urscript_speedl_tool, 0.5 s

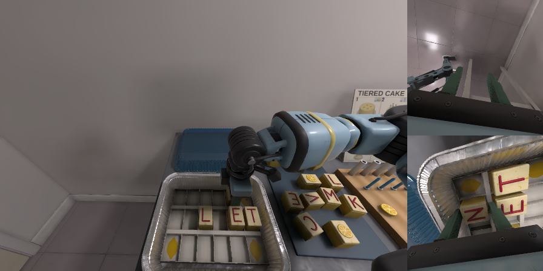R 93 414 222, 0 100 0, -2 0 -100, 55. L -415 296 59, 0 100 1, 1 -1 100, 50. Base. Head -10 38. Camera 454, 0 62 78, 100 0 0

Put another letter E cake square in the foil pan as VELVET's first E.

speedl(in_tool([0.002, -0.001, -0.043, 0.00, 0.00, 0.00]), a=5) # right
rq_move(128) # right
speedl(in_tool([0.000, 0.000, 0.000, 0.00, 0.00, 0.00]), a=5) # left
rq_move(140) # left
set_base([0.000, 0.000, 0.000])
set_head([0.00, 0.00])
